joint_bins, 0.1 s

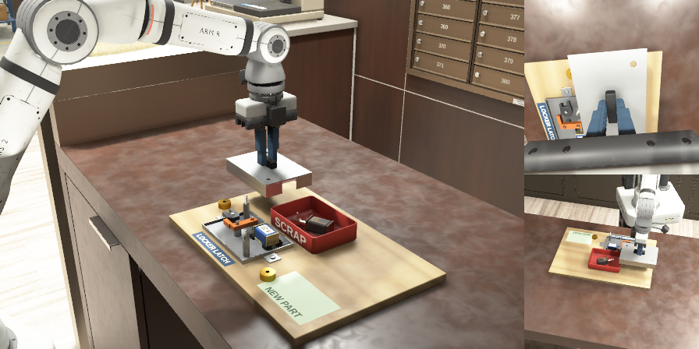R joints 21 29 77 0 74 -87, 614 -212 118, -1 -1 -100, 92 -40 -1, 13. Torso joints 370. Camera -272 -832 560, 74 53 -40, 57 -82 -2

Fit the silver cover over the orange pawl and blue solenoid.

134 118 141 128 125 123 0 128
